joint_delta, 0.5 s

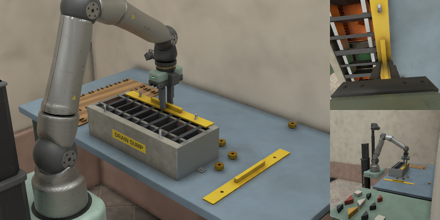R joints -8 14 -2 107 0 59 95, 495 47 123, 0 0 -100, 100 0 0, 23. Torso joints 396. Base. Camera -528 -1010 777, 63 65 -42, 72 -70 -2

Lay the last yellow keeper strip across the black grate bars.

R500493500491500515500505 B500500500
